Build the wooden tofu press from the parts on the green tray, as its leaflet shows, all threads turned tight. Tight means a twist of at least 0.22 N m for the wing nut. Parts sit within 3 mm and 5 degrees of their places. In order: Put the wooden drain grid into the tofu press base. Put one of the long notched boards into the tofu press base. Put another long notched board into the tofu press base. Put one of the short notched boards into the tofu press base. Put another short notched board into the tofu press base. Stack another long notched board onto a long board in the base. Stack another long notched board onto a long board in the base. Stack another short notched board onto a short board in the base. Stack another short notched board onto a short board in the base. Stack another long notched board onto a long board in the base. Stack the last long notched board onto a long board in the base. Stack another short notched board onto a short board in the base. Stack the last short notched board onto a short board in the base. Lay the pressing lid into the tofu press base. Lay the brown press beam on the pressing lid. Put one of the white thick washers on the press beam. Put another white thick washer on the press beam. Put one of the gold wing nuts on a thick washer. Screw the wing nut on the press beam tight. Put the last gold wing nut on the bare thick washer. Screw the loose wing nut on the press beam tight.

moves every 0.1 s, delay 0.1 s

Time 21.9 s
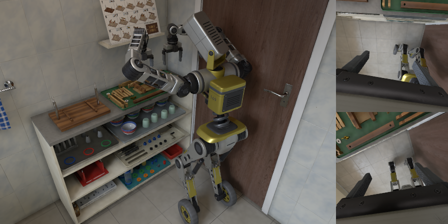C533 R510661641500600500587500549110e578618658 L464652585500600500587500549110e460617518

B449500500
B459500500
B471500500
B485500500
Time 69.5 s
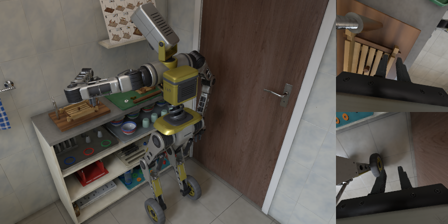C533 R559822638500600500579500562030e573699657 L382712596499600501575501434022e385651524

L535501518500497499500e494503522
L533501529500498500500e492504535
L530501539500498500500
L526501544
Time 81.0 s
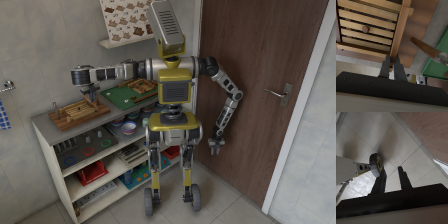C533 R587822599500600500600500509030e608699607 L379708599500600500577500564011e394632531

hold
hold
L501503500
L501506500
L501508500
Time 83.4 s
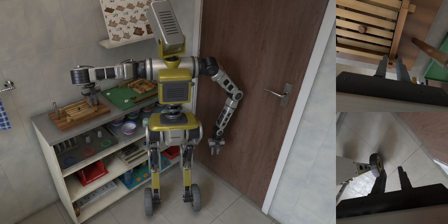C533 R587822599500600500600500509030e608699607 L380711599500600500577500564022e393632532

L512461513500507500500
L518464520500510500500
L523470529500513500500
L527476537499514499500e474509535
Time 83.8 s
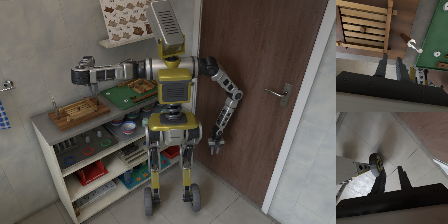C533 R587822599500600500600500509030e608699607 L385695604500600500583500556022e393631533

L530483543499514499500e470512547
L532489545500514500500e472514555
L536495543500514500500e476517559
L538500541500514500500
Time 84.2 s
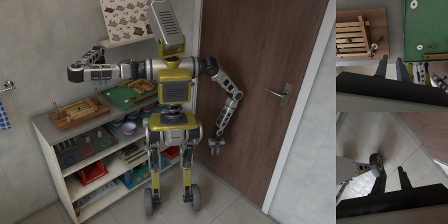C533 R587822599500600500600500509030e608699608 L397686621500600500593500537022e381636551

L541505538501515500500
L544509534500515499500
L546512530500515499500
L547514528500515500500
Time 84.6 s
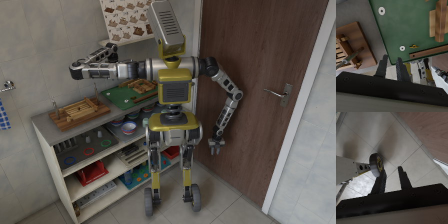C533 R587822599500600500600500509030e608699608 L415688638500600499599500516022e375645579

L547515526501515500500
L547515525501515500500e519518555
L547515525500515500500e523515553
L548515526500515499500
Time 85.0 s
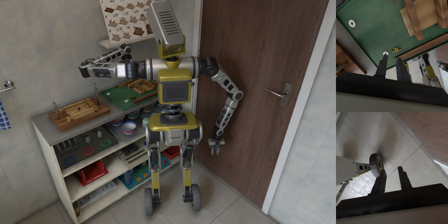C533 R587822599500600500600500509030e608699608 L435694650499600499600500494022e381654605

L548515527501514499500
L547515526501514500500
L547515526501515500500
L547515526500515499500
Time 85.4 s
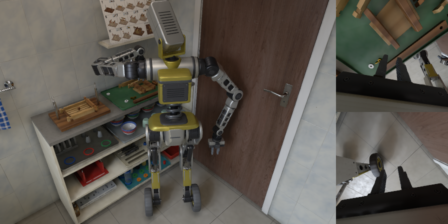C533 R587822599500600500600500509030e608699607 L455701661499600499596500472022e395660626

L547516526500515499500
L547516526501515500500
L547516526501514500500
L547516526501514499500e544500521
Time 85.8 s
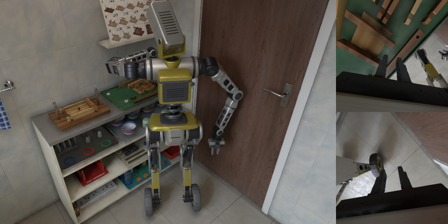C533 R587822599500600500600500509030e608699608 L476708673499600499587500451022e413664640

L547515526501515499500
L546513526501515499500
L542511523500513500500
L535511520501511500500
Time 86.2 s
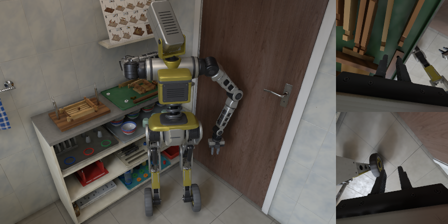C533 R587822599500600500600500509030e608699608 L494714683500600500576500435022e434665649

L523511514501508499500
L512511508500504499500
L504508504500502499500
hold
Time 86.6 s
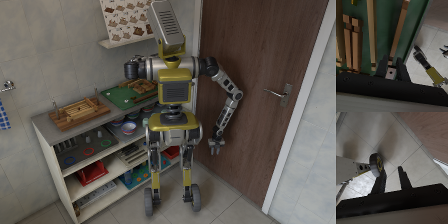C533 R587822599500600500600500509030e608699608 L507719690500600499566500425022e448665650

hold
hold
L500503500
L499507500
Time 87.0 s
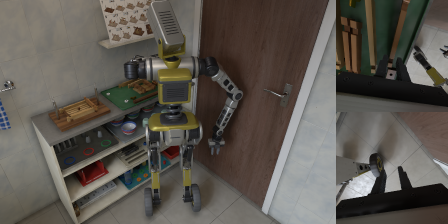C533 R587822599500600500600500509030e608699607 L508720690500600500565500424022e448665650

L499510499
L500510500
L500508500
L500505500
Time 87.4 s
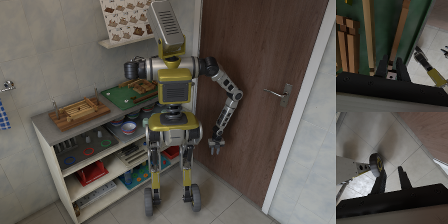C533 R587822599500600500600500509030e608699607 L507724690500600500565500424022e448667650

L500503500
hold
hold
hold
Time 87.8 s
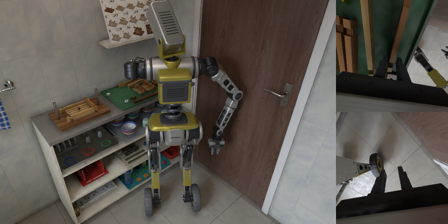C533 R587822599500600500600500509030e608699607 L508725690500600500565500424022e448668650

L500500500500500500478
hold
hold
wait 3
L500491500
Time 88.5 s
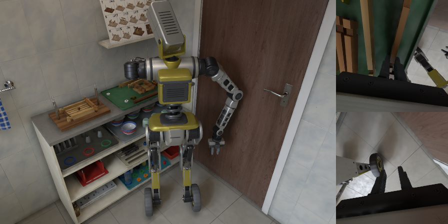C533 R587822599500600500600500509030e608699607 L508725690500600500565500424011e448668650

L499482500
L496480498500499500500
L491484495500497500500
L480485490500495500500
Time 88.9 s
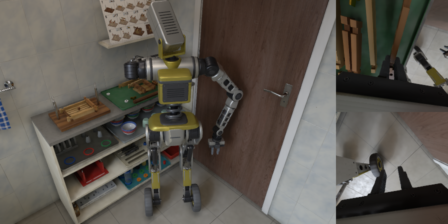C533 R587822599500600500600500509030e608699607 L507719690500600500566500425011e447665650

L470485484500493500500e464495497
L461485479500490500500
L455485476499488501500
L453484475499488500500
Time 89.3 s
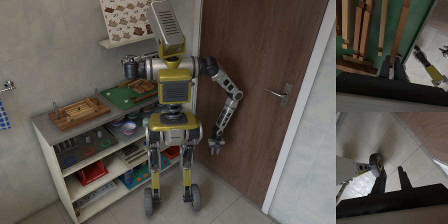C533 R587822599500600500600500509030e608699607 L495713684500600501574500432012e432664648

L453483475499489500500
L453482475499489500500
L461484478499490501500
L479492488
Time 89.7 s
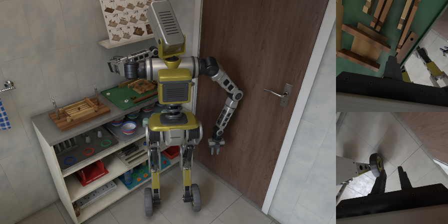C533 R587822599500600500600500509030e608699607 L475705673501600501584500446000e411663640

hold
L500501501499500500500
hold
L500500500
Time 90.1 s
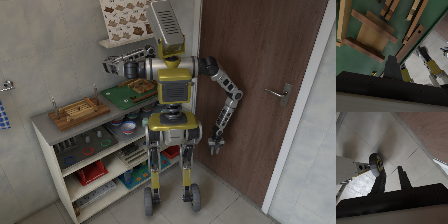C533 R587822599500600500600500509030e608699607 L470703670500600500587500450000e407662637

L501499500500500500522
L504497501500501500500
L507498503500502500500
L512506505500504500500
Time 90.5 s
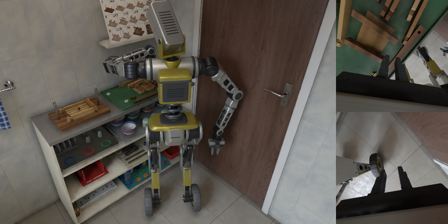C533 R587822599500600500600500509030e608699607 L470703670500600500586500449022e407662637

L516513507500504500500
L515514507500504500500
L514511505500504500500
L513510504500504500500
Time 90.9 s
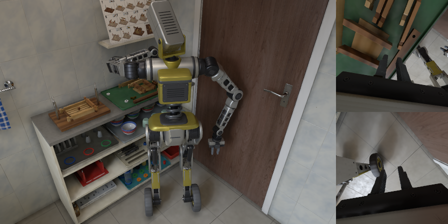C533 R587822599500600500600500509030e608699607 L475706672500600500584500445022e413664640

L513510505501503500500
L516511507501504500500
L518513507500505499500
L514514506500504499500
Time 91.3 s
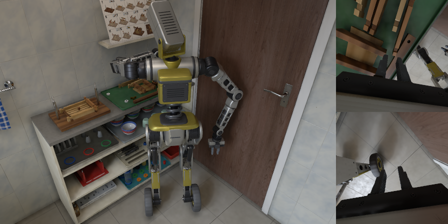C533 R587822599500600500600500509030e608699607 L482711675500600500580500440022e418666643

L507513503500502500500
L503507501
hold
L500500500
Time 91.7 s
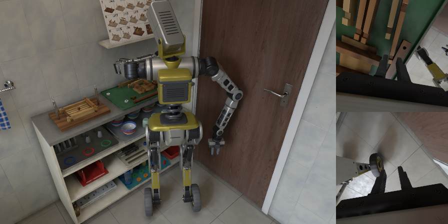C533 R587822599500600500600500509030e608699607 L486716677500600500578500437022e422668644

hold
L499501500
L500504500
L500507500
L500508500
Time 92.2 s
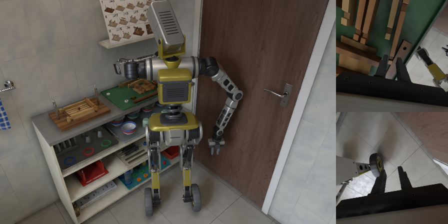C533 R587822599500600500600500509030e608699607 L486717677500600500578500437022e422668644

L500507501
L500509501
L500511500
L500511499
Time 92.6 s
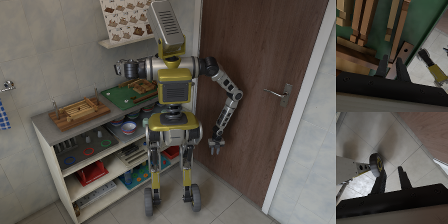C533 R587822599500600500600500509030e608699607 L486721677500600500578500437022e422670643

L500509500
L500507500
L500505500
L500503500
